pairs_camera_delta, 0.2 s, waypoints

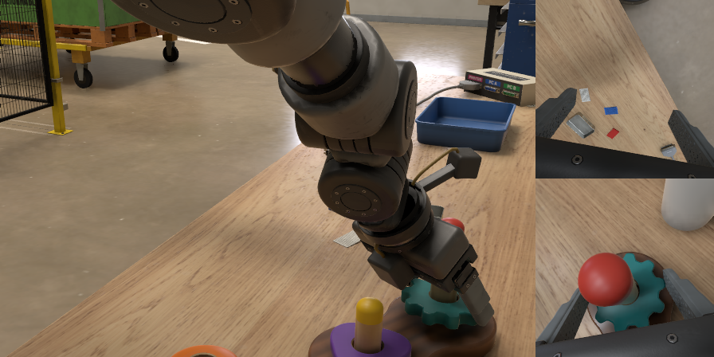R 189 121 699, 49 63 60, 58 28 -77, 89. L -39 -189 884, 0 94 35, -35 -32 88, 110. Camera 1204, 0 -94 -35

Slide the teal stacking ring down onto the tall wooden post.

R: position x=-1 y=+11 z=+4 rotation rx=+0.0 ry=+0.0 rz=+0.3 grip=-10 | L: position x=-1 y=+0 z=+0 rotation rx=+0.0 ry=+0.0 rz=+0.0
